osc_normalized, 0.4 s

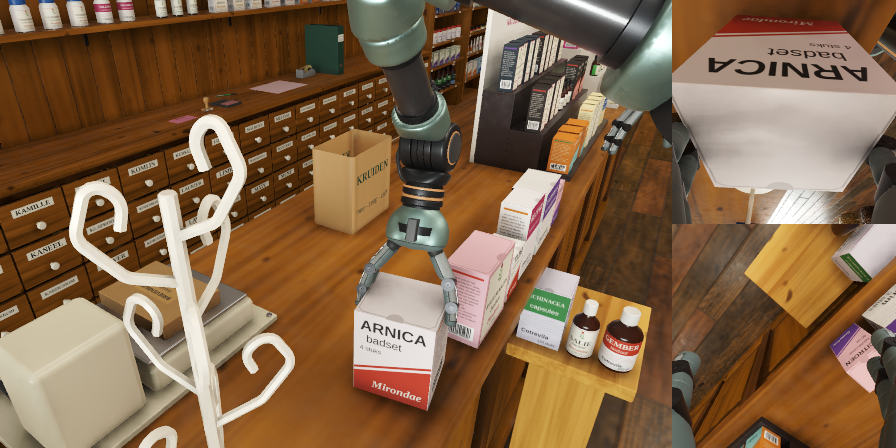R 656 -237 223, 0 0 -100, 0 100 0, 126, tips 0 -75 146, 12 74 147, -12 74 147. L 304 419 139, -28 19 -94, -56 -83 0, 117, tips 0 67 148, 12 -68 148, -12 -66 149. Camera -249 625 584, 87 -16 -47, -19 -98 -1

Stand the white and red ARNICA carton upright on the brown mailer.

[0.002, 0.001, -0.001, 0.000, 0.000, 0.000, -1.00, 0.000, 0.000, 0.000, 0.000, 0.000, 0.000, 0.000, 0.000, 0.000, 0.003, -0.002, 0.111, 0.000, 0.000, 0.000, -0.62, 0.000, 0.000, 0.000, 0.000, 0.000, 0.000, 0.000, 0.000, 0.000]
